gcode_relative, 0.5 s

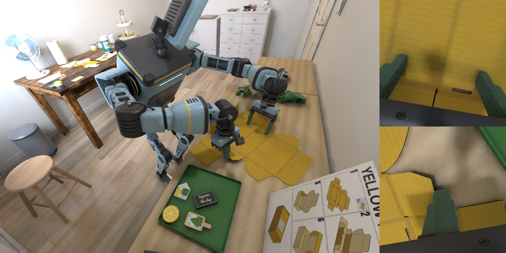R 623 -144 32, 14 -5 -99, -19 -98 2, 0. L 641 112 17, -5 -34 -94, -99 16 0, 91. Base. Camera 836 -555 594, -53 54 -66, 75 66 -7

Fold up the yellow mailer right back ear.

T1 G91 G1 X-0.7 Y-8.5 Z-9.9 A5.7 B-1.1 C0.3 S0.0
T2 G91 G1 X0.0 Y0.0 Z0.0 A0.0 B0.0 C0.0 S92.0
